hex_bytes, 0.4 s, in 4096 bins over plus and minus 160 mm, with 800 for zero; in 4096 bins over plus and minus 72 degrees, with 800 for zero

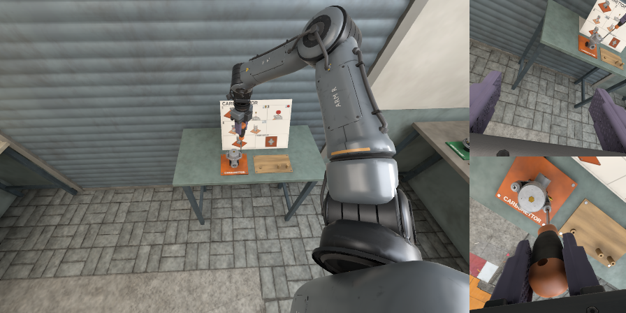R 31 577 615, 0 100 0, 66 -1 75, 33. L -453 364 -135, 12 53 84, 95 -30 4, 94. Base. Head -65 52. Camera 862, 0 79 62, 100 0 0

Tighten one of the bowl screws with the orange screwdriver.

7F6806801800803D8CC04800800800800800800000800800800800800
